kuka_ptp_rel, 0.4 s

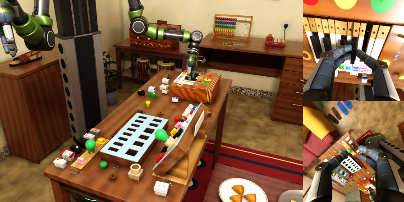R joints 47 21 124 24 -109 159, 423 -520 1270, -1 0 -100, -99 17 1, 24, tips 0 -21 145, 12 20 147, -12 20 147. L joints 44 5 80 35 -97 71, 396 447 905, -2 4 -100, 41 -91 -5, 6, tips 0 12 145, 12 -11 147, -12 -11 147. Torso joints 832. Base. Camera 1355 -752 1511, -66 60 -45, 67 74 0

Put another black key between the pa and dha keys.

R: GRIP(24.4)
L: GRIP(12.9)
L: SET_thumb({thumb_x 0.0, thumb_y 10.4, thumb_z 3.1})
L: SET_index({index_x 0.0, index_y -10.0, index_z 3.0})
L: SET_middle({middle_x 0.0, middle_y -9.4, middle_z 2.8})
